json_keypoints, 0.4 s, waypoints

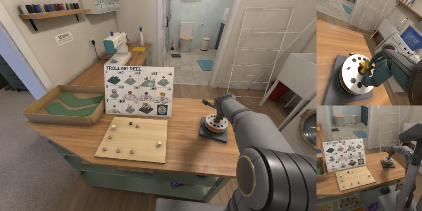R 502 -105 93, 10 7 -99, 66 -76 2, 14, tips 13 20 91, 15 56 92, 6 38 53. Base. Camera 24 166 566, 76 7 -64, 9 -100 0
{"arm": {"points": [489.1, -113.4, 211.8, 490.3, -91.9, 92.5, 512.9, -117.8, 93.0], "thumb": [12.7, 20.3, 91.1], "index": [14.8, 56.5, 92.0], "middle": [5.7, 37.9, 53.2]}, "base": [0.0, 0.0, 0.000]}

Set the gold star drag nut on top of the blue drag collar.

{"arm": {"points": [489.6, -113.4, 211.5, 488.2, -89.6, 92.1, 515.1, -120.6, 92.6], "thumb": [12.7, 15.3, 91.0], "index": [13.8, 62.4, 92.0], "middle": [5.7, 37.4, 57.7]}, "base": [0.1, 0.0, -0.001]}
